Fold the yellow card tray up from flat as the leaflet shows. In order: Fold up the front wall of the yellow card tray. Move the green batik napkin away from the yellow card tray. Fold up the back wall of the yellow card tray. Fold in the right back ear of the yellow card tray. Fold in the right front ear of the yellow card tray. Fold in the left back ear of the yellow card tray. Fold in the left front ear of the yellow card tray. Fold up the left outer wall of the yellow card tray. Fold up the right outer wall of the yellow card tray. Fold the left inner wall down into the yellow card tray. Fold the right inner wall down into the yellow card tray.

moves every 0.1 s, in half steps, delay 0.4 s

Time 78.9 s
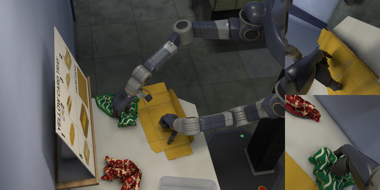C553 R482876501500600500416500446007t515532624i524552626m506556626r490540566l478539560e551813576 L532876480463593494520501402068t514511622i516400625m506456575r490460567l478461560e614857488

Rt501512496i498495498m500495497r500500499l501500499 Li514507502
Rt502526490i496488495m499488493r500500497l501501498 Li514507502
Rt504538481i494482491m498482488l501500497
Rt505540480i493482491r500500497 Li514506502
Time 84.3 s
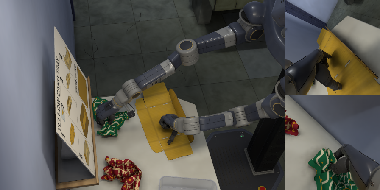C553 R462874487490599497405490470000t516536625i525547625m506548625r490543556l478541551e554811541 L532876480463593493520500402067t514510623i516398625m506456575r490460567l478461560e614857488

hold
Li514495499
hold
Li512498500
hold
Li511499500
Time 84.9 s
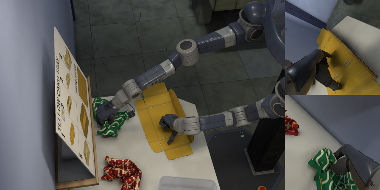C553 R462874487490599497405490470000t516536625i525547625m506548625r490543556l478541551e554811541 L532876480464593493520500402069t513509623i516395624m506456575r490460567l478461560e614857488

hold
Li511500501
R500504507 Li510500501
R506506516l500501500 Li510501501
R508506517t503530486i495490495m499491493r500499501l500500501
Rt500505496i500510501m501512500r500498503l500499503 Li509502501
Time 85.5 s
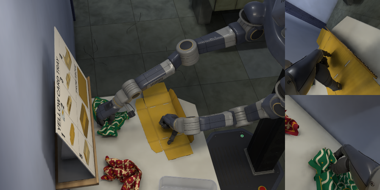C553 R462874487490599497405490470000t516536625i525547625m506548625r490543556l478541551e554811541 L533877480464593493519500402070t513510622i517392623m506456575r490460567l478461560e614857488

Rt499480500i501530502m500529502r500496506l501497507
Rt500471500i501531500m499533501r500498505l501498505 Li509502501
Rt499470501i499523499m499525500r500499504
Rt500486500i499513498m499512499r500500502l500500502 Li509503502
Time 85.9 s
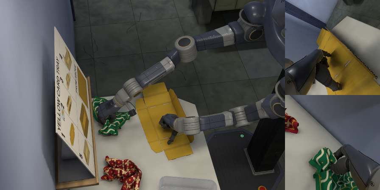C553 R463875489490599497405490470000t516536625i524548625m506548625r490543556l478542551e552811548 L533877480464593493519500402071t513510622i517392623m506456575r490460567l478461560e614857488

Rm500504500r500500502 Li508504502
Ri501503500r500500502l500500502
Rr500500502
Rr500500502 Li508504502
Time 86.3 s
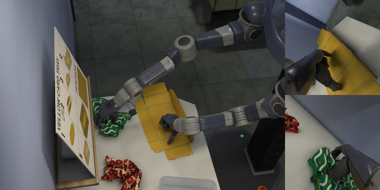C553 R463875489490599497405490470051t515513625i524579626m506580625r490540562l479539557e552811548 L533877480464593493519500402071t512510622i516392623m506456575r490460567l478461560e614857488

R499476502501500498500e494480513 Li508505502
R501440503e485464526
R511424512501498496500e483458548
R527432525501496496500 Li508507502
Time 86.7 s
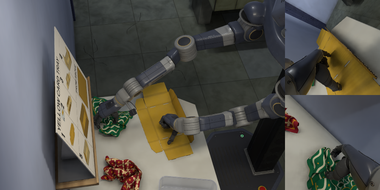C553 R463875489490599497405490470060t515509625i524584625m506584625r490540565l478539559e552811548 L533877480464593493519500402071t512511622i516393623m506456575r490460567l478461560e614857488

R546454539501496496500 Li508508503
R561480549501496496500 Lt507496501i508509503
R568496554503498495500 Li508511504
R568502554503498495500e514492588 Li507513504
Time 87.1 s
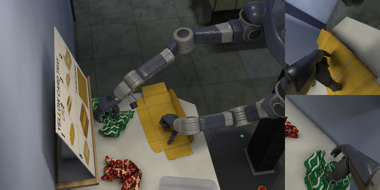C553 R466862491492600497405492469060t515509625i524584625m506584625r490540566l479539559e549805554 L533877481464593493518500402071t512511622i515393623m506456575r490460567l478461560e614857488

R569502552502496494500e517492580 Li507515504
R569502552e524498580 Li507516504
R568504554502496494500e528498575 Li507515505
R569504555502496494500e531498573
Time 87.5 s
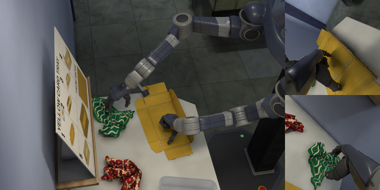C553 R479857502494600499406494467060t515509625i524584625m506584625r490540566l479539559e549802575 L533877481464593494518500402072t512511622i515393623m506456575r490460567l478461560e614857488

R569502552502498494500e535498571
R569502552502498494500e537498564 Li508514504
R567502551502496494500e541496565
R567502551e545494563
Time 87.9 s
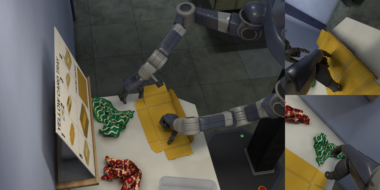C553 R495857514496600499407496464060t515509625i524584625m506584625r490540566l479539559e554801593 L533877481464593494518501402072t512513622i515394624m506456575r490460567l478461560e614857488

R546502535501498496500
R517502514
Lt508495502
hold
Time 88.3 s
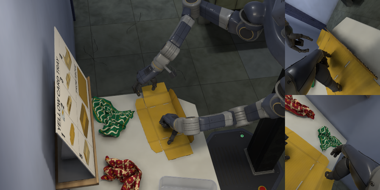C553 R510857526499600500407499462060t515509625i524584625m506584625r490540566l479539559e562800607 L533877481464593494518501402072t512513622i515395624m506456575r490460567l478461560e614857488

hold
hold
hold
hold
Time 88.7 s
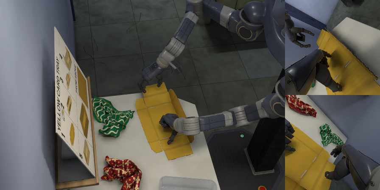C553 R515857529501600500408500462060t515509625i524584625m506584625r490540566l479539559e566800613 L533877481463593494518501402072t512513622i515395624m506456575r490460567l478461560e614857488

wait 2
Rt500499500i499502501m500497499
Rt500493500i497509501m499483492
Rt500485500i494516500m499467475 Lt507495501
Rt500482499i494517498m500465459
Rt500486498i496512497m499478461
Ri496506498m500492478 Lt507495501
Rt500497499m501498493
